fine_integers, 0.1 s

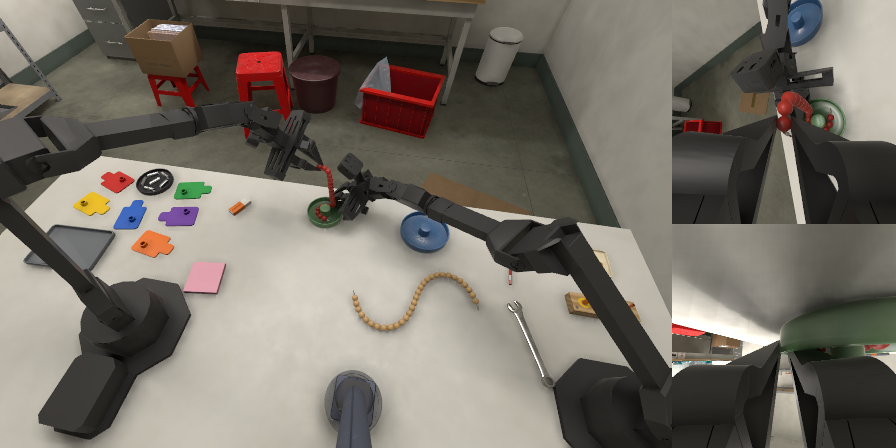R 474 134 19, 23 81 -54, -96 26 -2, 5. L 435 158 169, 29 -56 -77, -84 24 -48, 12. Camera -87 14 660, 59 11 -80, 19 -98 0
47443,13377,1935,-13685,17717,7204,489,43467,15819,16949,15969,-24057,10216,1201

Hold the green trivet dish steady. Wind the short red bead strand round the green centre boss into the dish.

47420,13380,1934,-13689,17723,7192,0,43143,15482,16123,15075,-24530,10749,199
